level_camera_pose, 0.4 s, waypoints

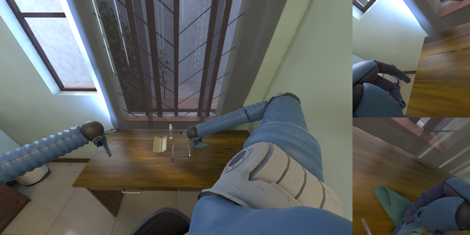R 155 752 650, -2 100 -2, 61 3 79, 6, tips 16 25 144, 15 59 142, 7 34 81, -9 31 71. L -419 557 458, 0 100 0, 70 0 -72, 85, tips 15 27 139, 15 -111 142, 6 -34 80, -8 -31 71. Camera 767, 0 59 81, 100 0 0
R539688413498600498561503579006t500500500i500500500m500500500r500500500 L395639364500600500570500428085t500500500i500500500m500500500r500500500

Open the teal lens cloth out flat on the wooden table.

R539689412498600497561503579004t499503500i500496501
